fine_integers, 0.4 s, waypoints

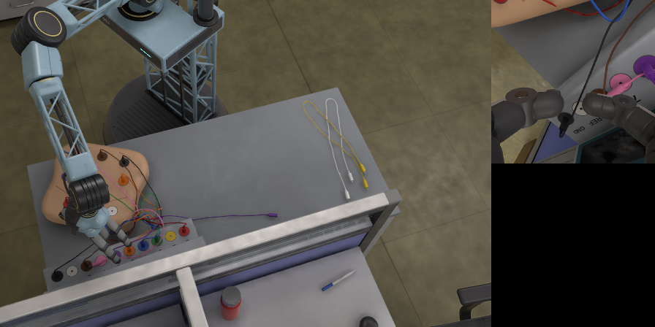R 738 486 204, 14 -17 -98, -27 94 -20, 16, tips 0 -21 158, 30 125 156, 0 19 160, -30 125 157. Base. Camera 952 1186 1811, -39 -28 -88, -67 74 6
73780,48592,20398,-4264,29819,-2826,1628,0,-2085,15825,3034,12514,15644,0,1873,16017,-3034,12498,15676,0,0,0

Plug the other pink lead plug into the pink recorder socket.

74341,50398,20278,-10701,27966,-927,2613,0,-2585,15825,3034,12530,15641,0,2373,16017,-3034,12423,15734,-4,0,-3
